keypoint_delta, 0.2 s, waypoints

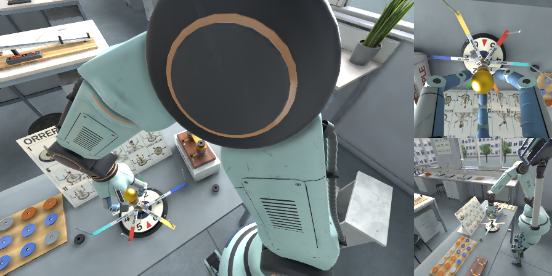R -239 522 200, 0 100 1, -99 1 -11, 50, tips 0 -32 146, 28 17 147, -28 17 146. Base. Camera 1540, 0 78 63, 100 0 0

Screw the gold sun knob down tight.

R500501500491500536509500464t500500500i500500500m500500500
